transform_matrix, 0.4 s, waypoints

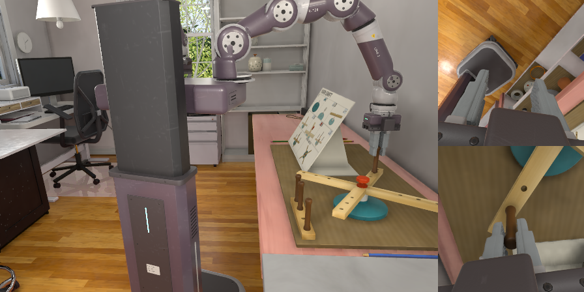R 186 -630 153, -3 1 -100, -36 93 2, 17. L 442 189 313, 0 0 -100, 64 -76 0, 56. Base. Camera -829 -474 472, 89 34 -30, 35 -94 -4
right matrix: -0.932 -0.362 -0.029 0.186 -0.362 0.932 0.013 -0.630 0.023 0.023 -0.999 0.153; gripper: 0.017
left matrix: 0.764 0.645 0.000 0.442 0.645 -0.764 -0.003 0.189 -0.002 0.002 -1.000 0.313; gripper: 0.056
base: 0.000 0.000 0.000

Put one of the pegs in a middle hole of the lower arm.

right matrix: -0.932 -0.362 -0.036 0.186 -0.362 0.932 0.015 -0.629 0.028 0.027 -0.999 0.139; gripper: 0.011
left matrix: 0.764 0.645 -0.001 0.442 0.645 -0.764 -0.003 0.190 -0.003 0.002 -1.000 0.313
